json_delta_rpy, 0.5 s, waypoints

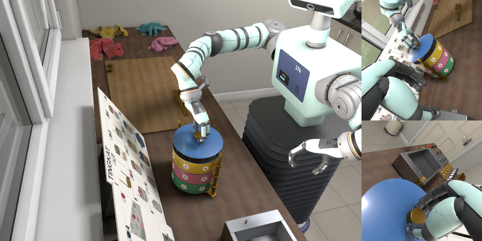R 515 160 210, 0 0 -100, -16 99 0, 22, tips 13 21 104, 18 56 105, 4 56 106. L 316 400 274, 6 -6 -100, -70 71 -9, 38, tips 13 -14 104, 18 -65 105, 4 -65 105. Base. Camera 781 778 796, -24 -74 -62, -96 27 5

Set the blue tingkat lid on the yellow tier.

{"right": {"position": {"x": 0.0, "y": -0.8, "z": -20.8}, "rotation": {"roll": 1.0, "pitch": 0.3, "yaw": 0.0}, "grip": 0.09, "thumb": {"thumb_x": 1.3, "thumb_y": 19.8, "thumb_z": -6.2}, "index": {"index_x": -0.7, "index_y": -12.7, "index_z": -3.9}, "middle": {"middle_x": 0.5, "middle_y": -7.9, "middle_z": -3.1}}, "left": {"position": {"x": 0.1, "y": -0.1, "z": 0.0}, "thumb": {"thumb_x": 0.1, "thumb_y": 0.3, "thumb_z": 0.0}, "index": {"index_x": 0.0, "index_y": 0.1, "index_z": 0.0}, "middle": {"middle_x": -0.1, "middle_y": -0.4, "middle_z": 0.2}}, "base": {"forward": 0.0, "left": 0.1, "turn_left": 0.0}}
